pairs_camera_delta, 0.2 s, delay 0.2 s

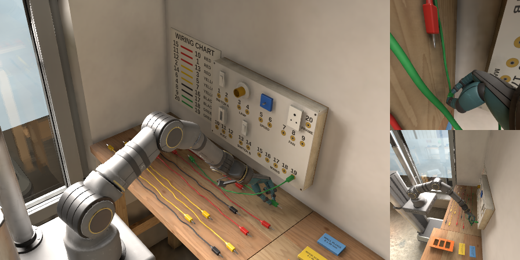R 248 229 1367, 48 87 -5, 75 -38 54, 0, tips 13 31 103, 15 50 104, 6 37 57. Base. Camera 993, 0 -82 -57

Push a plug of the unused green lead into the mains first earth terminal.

position x=-27 y=-19 z=-87 rotation rx=-1.9 ry=-6.8 rz=-7.3 thumb thumb_x=+1 thumb_y=+10 thumb_z=-3 index index_x=+1 index_y=-11 index_z=-4 middle middle_x=+0 middle_y=+1 middle_z=-4 | base forward=+0 left=+0 turn_left=+0.0
